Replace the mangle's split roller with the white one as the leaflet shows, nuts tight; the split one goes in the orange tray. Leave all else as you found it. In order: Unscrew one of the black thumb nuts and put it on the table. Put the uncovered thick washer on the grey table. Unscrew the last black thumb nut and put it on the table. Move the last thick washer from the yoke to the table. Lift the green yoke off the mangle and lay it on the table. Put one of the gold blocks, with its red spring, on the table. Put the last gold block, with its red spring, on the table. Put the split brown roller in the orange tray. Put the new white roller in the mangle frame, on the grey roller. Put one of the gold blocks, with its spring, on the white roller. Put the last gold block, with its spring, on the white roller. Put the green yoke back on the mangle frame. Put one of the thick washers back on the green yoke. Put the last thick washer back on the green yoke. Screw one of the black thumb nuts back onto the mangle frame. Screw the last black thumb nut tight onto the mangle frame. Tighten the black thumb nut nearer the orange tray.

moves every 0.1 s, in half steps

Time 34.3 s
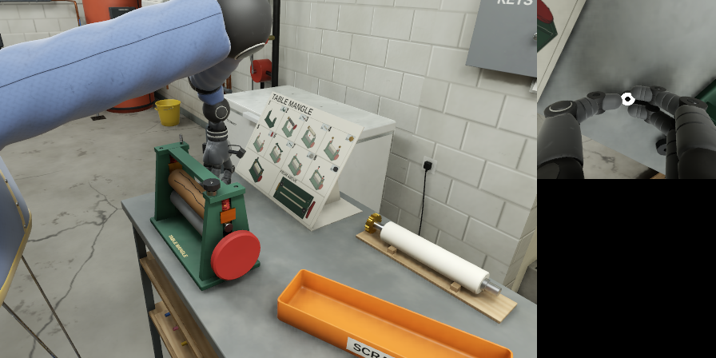C527 R464643508500600500460500408011t500482658i515516660m485514660e484511411

R498432496500520500500t500492500i500508500m500510500
R499394492500546500500t500485502i500515500m500517500
R499372486500572500500m500515500
R502362476498588500500t500492501e504448455
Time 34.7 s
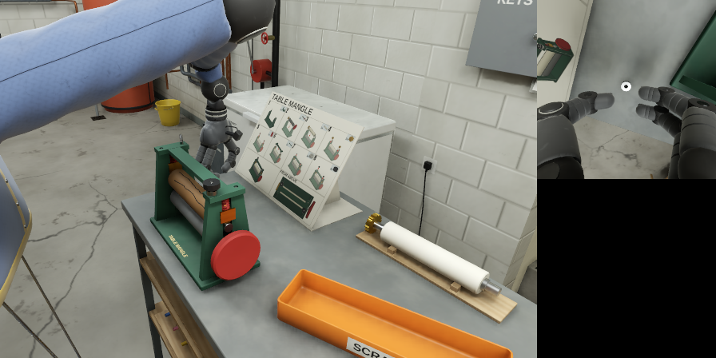C527 R464624506501600501434501425038t500468660i515529660m485529660e485503404

R502362464498596500500e505448449
R503368447498598502500t500500499e510452439
R505376433498596502500e511450427
R508390417498588502500e493414414
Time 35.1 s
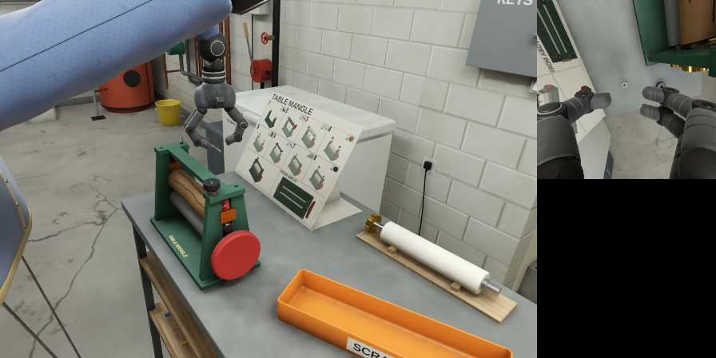C527 R465597496500600501401501484044t500466659i515532661m485533660e486492390

R506404403496576500500e482398403
R507418389496546500500e491418390
R508434379498518502500e502448379
R511450374498504502500e491442374
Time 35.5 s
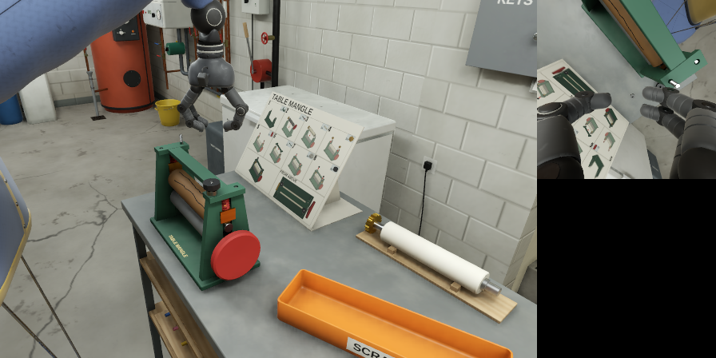C527 R467579474501600501402501521044t500466659i515532661m485533660e485474367

R511464374e486448377
R509474370e493470372
R510484364e503494367
R512492360e502504363
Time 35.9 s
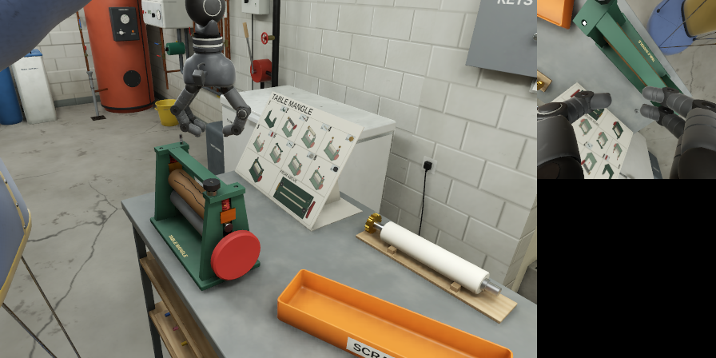C527 R469574450501600501402501521044t500466659i515532661m485533660e483467339

R512498360e496510362
R509504366e475492370
R508510377e448462383
R505518409e454466418
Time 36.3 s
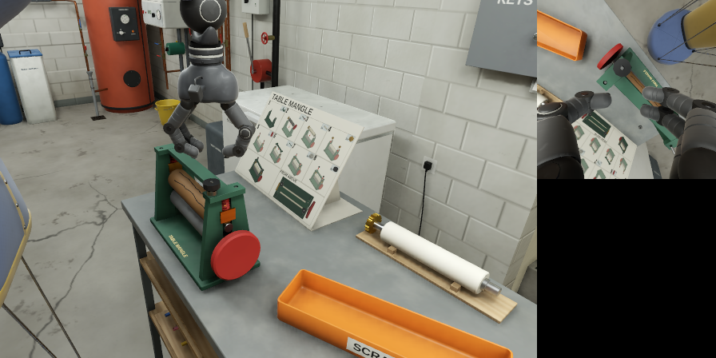C527 R472575419501600501402500521044t500466659i515532661m485533660e477464311

R501528448e483496455
R500528480e504514483
R501518494
hold
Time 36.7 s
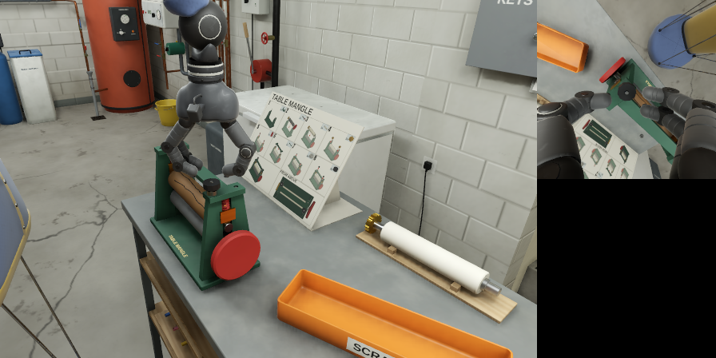C527 R473580411500600500402500521044t500466659i515532661m485533660e475464306

R496498500
hold
hold
R498522500t500502500i500498500m500498500
